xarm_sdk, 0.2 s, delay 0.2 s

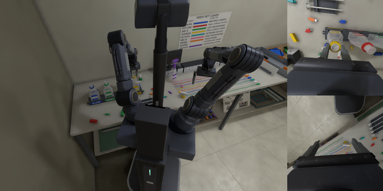R 332 -252 319, 0 0 -100, 0 100 0, 110. L 474 291 205, 0 0 -100, -51 86 0, 37. Base. Camera -536 -69 970, 70 20 -69, 24 -97 -3
right.set_servo_cartesian([331.9, -251.8, 318.7, -179.9, 0.0, 180.0])
right.set_gripper_position(850)
left.set_servo_cartesian([474.2, 291.1, 205.2, 179.8, 0.1, -149.5])
left.set_gripper_position(284)
base.move(0.0, 0.0, 0.0)

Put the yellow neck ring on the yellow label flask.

right.set_servo_cartesian([332.0, -251.8, 318.6, -180.0, 0.0, 180.0])
left.set_servo_cartesian([474.5, 291.7, 190.8, 179.8, 0.0, -149.5])
left.set_gripper_position(217)
